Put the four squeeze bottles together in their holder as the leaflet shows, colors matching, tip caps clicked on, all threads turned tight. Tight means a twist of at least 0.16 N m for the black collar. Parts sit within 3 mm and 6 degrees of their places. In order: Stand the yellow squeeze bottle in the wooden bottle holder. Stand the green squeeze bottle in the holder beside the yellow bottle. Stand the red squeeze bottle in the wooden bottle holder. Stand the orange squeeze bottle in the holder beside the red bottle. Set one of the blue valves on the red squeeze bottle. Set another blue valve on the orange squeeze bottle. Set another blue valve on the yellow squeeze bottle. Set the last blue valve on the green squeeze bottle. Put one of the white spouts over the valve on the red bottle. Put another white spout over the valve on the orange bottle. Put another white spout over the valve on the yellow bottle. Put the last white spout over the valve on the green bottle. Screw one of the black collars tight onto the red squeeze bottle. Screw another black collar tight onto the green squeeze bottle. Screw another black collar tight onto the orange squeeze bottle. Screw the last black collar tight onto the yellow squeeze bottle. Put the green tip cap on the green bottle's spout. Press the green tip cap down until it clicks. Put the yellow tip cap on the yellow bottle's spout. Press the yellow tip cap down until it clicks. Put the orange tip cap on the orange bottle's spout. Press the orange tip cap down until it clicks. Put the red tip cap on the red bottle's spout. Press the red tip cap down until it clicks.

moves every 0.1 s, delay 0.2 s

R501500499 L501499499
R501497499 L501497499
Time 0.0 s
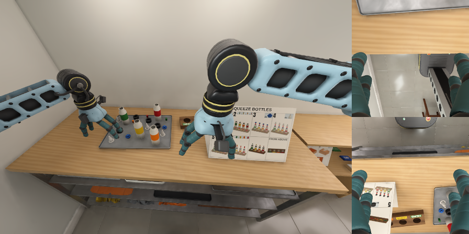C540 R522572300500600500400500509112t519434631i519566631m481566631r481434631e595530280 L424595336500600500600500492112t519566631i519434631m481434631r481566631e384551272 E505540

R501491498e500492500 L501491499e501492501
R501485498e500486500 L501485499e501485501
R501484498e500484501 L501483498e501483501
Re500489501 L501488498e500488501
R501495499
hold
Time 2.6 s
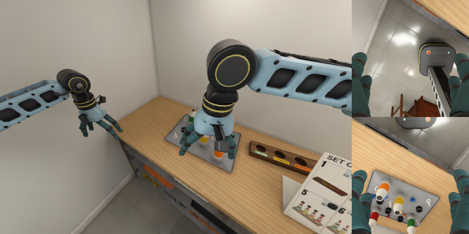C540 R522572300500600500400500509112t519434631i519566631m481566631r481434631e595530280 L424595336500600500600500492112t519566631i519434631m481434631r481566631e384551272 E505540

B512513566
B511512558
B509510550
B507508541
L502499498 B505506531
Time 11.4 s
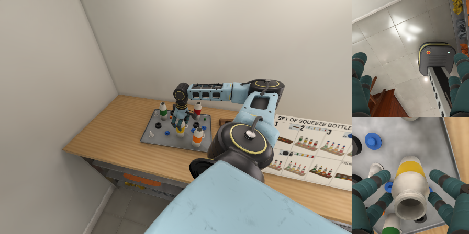C545 R509632367500600500441500419050t519467631i519533631m481533631r481467631e576560333 L370593219500600500558500581112t519566631i519434631m481434631r481566631e403549151 E446544

Rt500505500i500495500m500495500r500505500
Rt500505500i500494500m500494500r500506500
Rt500505500i500494500m500494500r500506500
Rt500505500i500494500m500494500r500506500
Rt500501500i500499499m500498499r500502499
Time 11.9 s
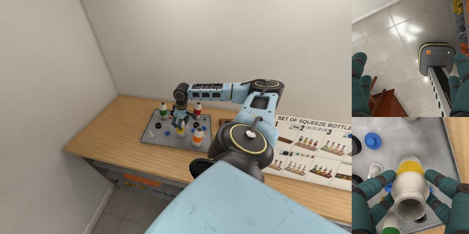C545 R509632367500600500441500419034t519475631i519525631m481526632r481474632e576560333 L370593219500600500558500581112t519566631i519434631m481434631r481566631e403549151 E446544

Rt500504499i500493498m500492498r500508498
R501498499t500508498i500486496m500486496r500514496
R501490499t500511496i500482494m500481494r500518494
R503481499t500510497m500482494
R512469501500503500500i500484495
R524462503500506500500
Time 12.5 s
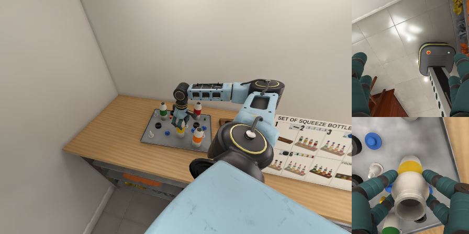C545 R509630366500600500441500419030t519477630i519523631m481524631r481477631e577560332 L370593219500600500558500581112t519566631i519434631m481434631r481566631e403549151 E446544

R540464505500509500500e526507474
R554473507500512500500
R563484508500514500500
R567492509500516500500
R568497509500516500500e522507465
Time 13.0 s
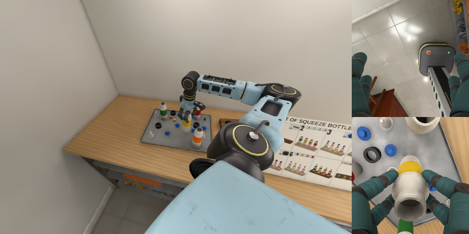C545 R523617369499600500433500426029t519477630i519522631m481524631r481477631e587562322 L370593219500600500558500581112t519566631i519434631m481434631r481566631e403549151 E446544

R569499509499516499500
R569500509500516499500
R569500509500516499500
R568500509500516499500e510502477
R568500509500516499500e507503482
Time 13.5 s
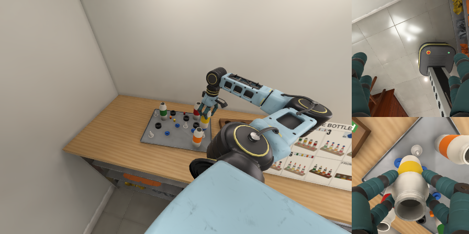C545 R551616373499600500418499443029t519477630i519522631m481523631r481477631e594564308 L369593219500600500558500581112t519566631i519434631m481434631r481566631e403549151 E446544

R569500509500516499500
R569500509500516499500
R569500509500516499500
R569500509501516499500
R569500509501516499500
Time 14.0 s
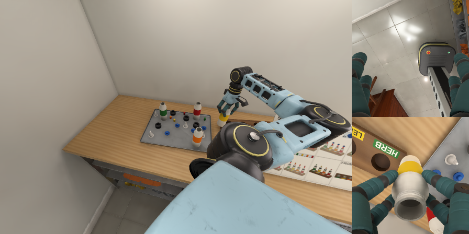C545 R580616377499600500407499464029t519477630i519522631m481523631r481477631e596564302 L369593219500600500558500581112t519566631i519434631m481434631r481566631e403549151 E446544

R568500509501516499500
R565502509500515499500
R559505508500514499500
R542511506500510499500
R525515503501506498500
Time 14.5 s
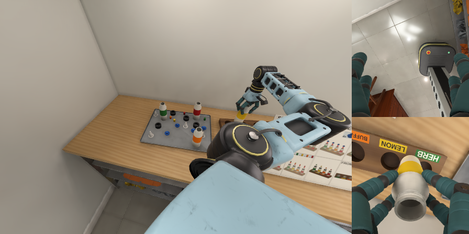C545 R608617381498600500401498486029t519477630i519522631m481523631r481477631e595563307 L369593219500600500558500581112t519566631i519434631m481434631r481566631e403549152 E446544

R511512501
hold
R501501499
hold
hold
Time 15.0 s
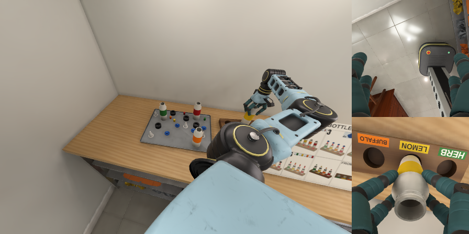C545 R616621382500600500400500493029t519477630i519522631m481523631r481477631e594563309 L369593219500600500558500581112t519566631i519434631m481434631r481566631e403549151 E446544

R498504499
R497508499
R497511499
R498512499
R499515499
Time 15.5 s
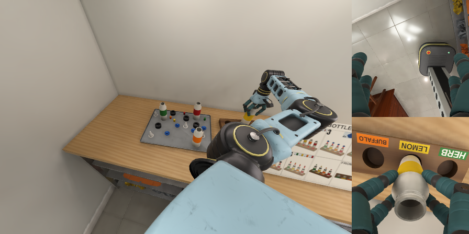C545 R616623383500600500400500493029t519477630i519522631m481523631r481477631e594564309 L369593219500600500558500581112t519566631i519434631m481434631r481566631e403549151 E446544

R500517500
R500516499
R500513499
R500508499
hold
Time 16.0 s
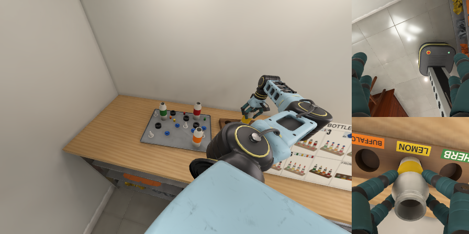C545 R615630383500600500400500493029t519477630i519522631m481523631r481477631e593566310 L369593219500600500558500581112t519566631i519434631m481434631r481566631e403549151 E446544

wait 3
Rt500505499i500492498m500492498r500508498
Rt500500501i500499500m500501500r500499500
Rt500498500i500502500m500502500r500498500
R501499499t500496500i500504500m500504500r500496500
R501491499t500491500i500510500m500509500r500491500e501501500
R500481499t500490500i500511500m500510500r500490500
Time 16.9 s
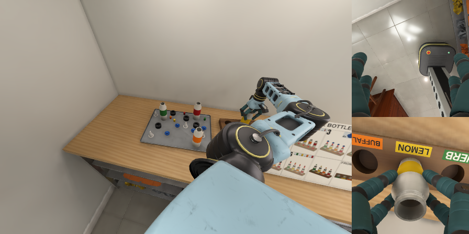C545 R615631383500600500400500493033t519475631i519524631m481526631r481475631e593567310 L369593219500600500558500581112t519566631i519434631m481434631r481566631e403549152 E446544

R496465499t500494500i500508500m500506500r500493500
R490454500i500503500r500497500
R475453502
R458460505
R445472508
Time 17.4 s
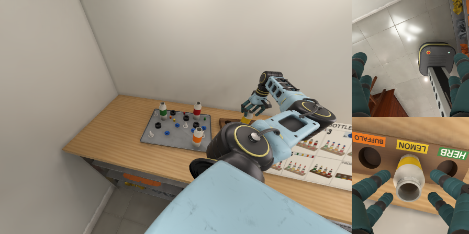C545 R614619383500600501400500493052t519466631i519534631m481534631r481466631e594563309 L369593219500600500558500581112t519566631i519434631m481434631r481566631e403549151 E446544

R437483509
R434491510
R432496510e492502516
R432498509e490502519
R432499509e488502521
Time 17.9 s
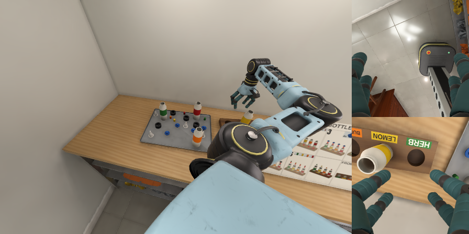C545 R590610387501600501400501493051t519466631i519534631m481534631r481466631e593561311 L369593219500600500558500581112t519566631i519434631m481434631r481566631e403549151 E446544

R432500509
R433499509
R433499509
R434499509
R433499509
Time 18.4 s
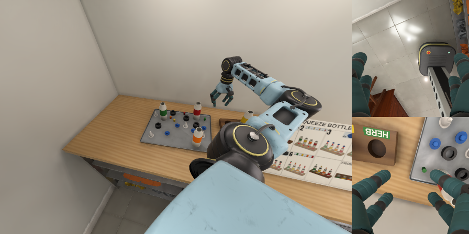C545 R562610392501600500400501493051t519466631i519534631m481534631r481466631e587561321 L369593219500600500558500581112t519566631i519434631m481434631r481566631e403549151 E446544

R433499509
R434499509
R434499509
R434499509
R434499509
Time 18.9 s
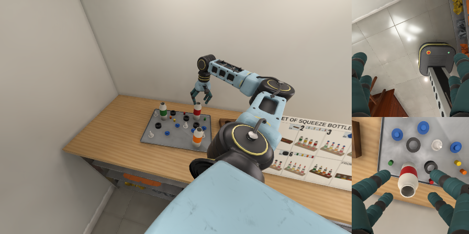C545 R533610396501600500400501493051t519466631i519534631m481534631r481466631e575558334 L369593219500600500558500581112t519566631i519434631m481434631r481566631e403549151 E446544

R434499509
R433499509
R433499509e444493520
R434500509e440491517
R438501509e440494513
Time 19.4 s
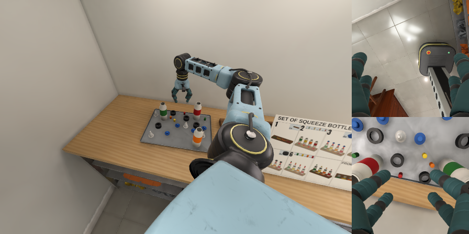C545 R505610401500600500400500493051t519466631i519534631m481534631r481466631e554556345 L370593219500600500558500581112t519566631i519434631m481434631r481566631e403549151 E446544

R444504508e443498508
R460509505
R477514502
R492512501
hold
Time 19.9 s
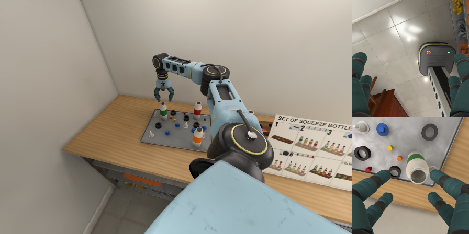C545 R482612404501600500400500493051t519466631i519534631m481534631r481466631e534555349 L370593219500600500558500581112t519566631i519434631m481434631r481566631e404549151 E446544

hold
hold
hold
R501505499
R501512499
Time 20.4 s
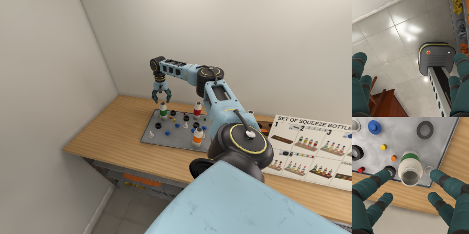C545 R480615405500600500400500493051t519466631i519534631m481534631r481466631e533556349 L370593219500600500558500581112t519566631i519434631m481434631r481566631e404549151 E446544

R502521499
R501528499
R501532499
R501532499
R501526499
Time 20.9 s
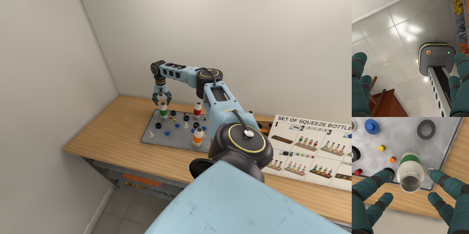C545 R480622405500600500400500493051t519466631i519534631m481534631r481466631e532559349 L370593219500600500558500581112t519566631i519434631m481434631r481566631e404549151 E446544

R501519499
R501511499
hold
hold
hold
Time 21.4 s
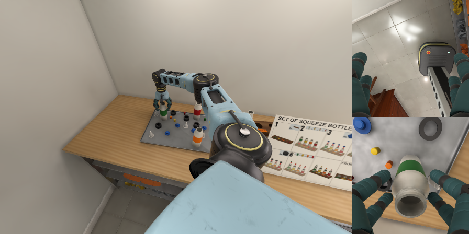C545 R480632405500600500400500493051t519466631i519534631m481534631r481466631e531562349 L370593219500600500558500581112t519566631i519434631m481434631r481566631e404549151 E446544

Rt500505500i500495500m500495500r500505500
hold
Rt500505500i500495500m500495500r500505500
Rt500505500i500495500m500495500r500505500
Rt500505500i500495500m500495500r500505500
Rt500505500i500495500m500495500r500505500
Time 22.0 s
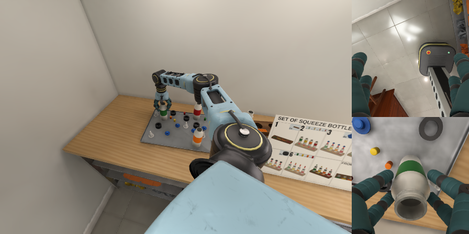C545 R480632405500600500400500493042t519471631i519529631m481529631r481470631e531562349 L370593219500600500558500581112t519566631i519434631m481434631r481566631e404549151 E446544

Rt500505500i500495500m500495500r500505500
Rt499500500i500499500m500495500r500501500
Rt500502500i500495499m500495499r500505499
R501498499t500506498i500488497m500489497r500511497
R501491499t500510497i500485495m500486495r500516495
R502481498t500508498i500489497m500489497r500512497
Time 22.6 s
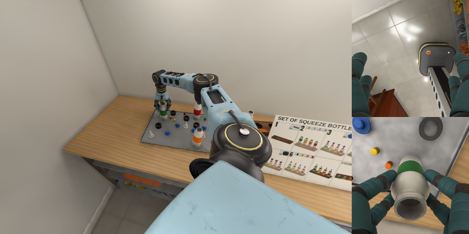C545 R480632405500600500400500493034t519475631i519525631m481525631r481474631e531562349 L370593219500600500558500581112t519566631i519434631m481434631r481566631e404549151 E446544

R507467494
R515458489r500511497
R529461480i500489497m500489497r500512497
R543471472t500508498i500487496m500488496r500514496
R554484468t500509497i500485495m500486495r500516495
